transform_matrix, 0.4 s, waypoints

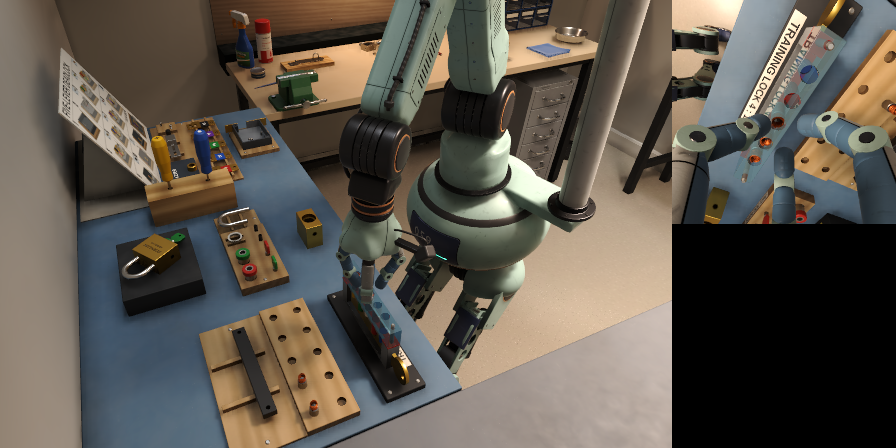R 380 139 124, 1 0 -100, 96 -26 0, 26, tips 0 -21 147, 18 11 147, -18 10 147. Base. Camera 757 540 684, -48 -62 -62, -79 62 -1
matrix: 0.263 0.965 0.005 0.380 0.965 -0.263 0.001 0.139 0.003 0.005 -1.000 0.124; gripper: 0.026; thumb: 0.000 -0.021 0.147; index: 0.018 0.011 0.147; middle: -0.018 0.010 0.147
base: 0.000 0.000 0.000

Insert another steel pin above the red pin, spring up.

matrix: 0.263 0.965 0.005 0.477 0.965 -0.263 0.001 0.152 0.002 0.004 -1.000 0.116; gripper: 0.028; thumb: 0.000 -0.022 0.147; index: 0.019 0.011 0.147; middle: -0.019 0.011 0.147
